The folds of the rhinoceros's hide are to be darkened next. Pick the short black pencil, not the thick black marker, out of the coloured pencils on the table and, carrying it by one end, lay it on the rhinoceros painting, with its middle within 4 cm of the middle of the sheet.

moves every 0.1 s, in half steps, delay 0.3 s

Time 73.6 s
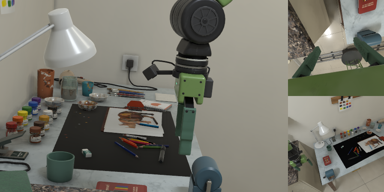C513 R528580481500600500500500600104e581414493

hold
B500498500
B500492500
B500484500
B500475500
B500467500
B500461500
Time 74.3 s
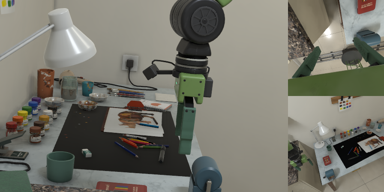C513 R528580484500600500500500600104e581414496

B500455500
B500450500
B500445500
B500441500
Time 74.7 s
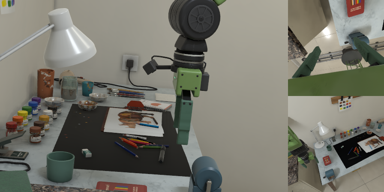C513 R528580501500600500500500600104e581414513

B500438500
B500436500
B500435500
B500435500
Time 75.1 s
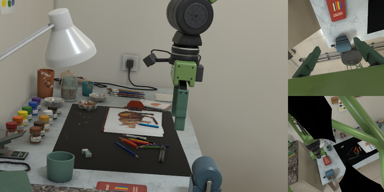C513 R528580527500600500500500600104e581414539

B500436500
B500438501
B500442501
B500446500
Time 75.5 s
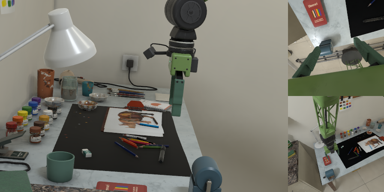C513 R528580556500600500500500600104e581414568

B500450500
B500456500
B500463500
B500470500
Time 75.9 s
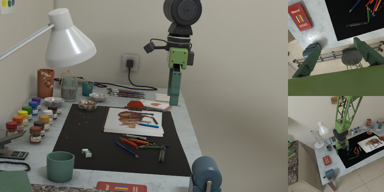C513 R528580580500600500499500600104e581414593

B500477500
B500485500
B500493500
hold
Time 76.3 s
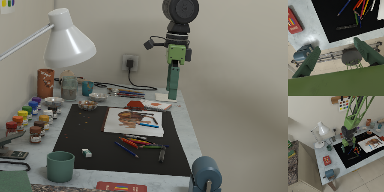C513 R528580593500600500499500600104e581414604

hold
R493506515500502500487
R486514533500504500474
R477522549500506500500
